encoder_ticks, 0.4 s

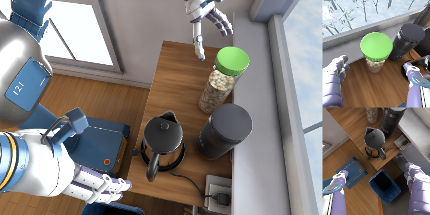R joints 172 6 83 10 -74 33, 548 -206 396, 24 26 -94, 80 -60 4, 126, tips 0 -75 146, 12 74 147, -12 74 147. L joints 145 8 66 27 -45 40, 760 208 327, 60 -35 -72, -50 -86 0, 126, tips 0 73 146, 12 -71 147, -12 -71 147. Torso joints 757. Camera 676 -246 722, -8 45 -89, 98 19 0
4004,2117,2996,2157,1207,2429,126,0,-75,146,12,74,147,-12,74,147,3703,2137,2796,2351,1539,2501,126,0,73,146,12,-71,147,-12,-71,147,757

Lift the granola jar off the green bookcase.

4009,2117,2996,2157,1207,2429,126,0,-75,146,12,74,147,-12,74,147,3593,2104,2697,2385,1549,2501,113,0,67,146,12,-64,147,-12,-64,147,757
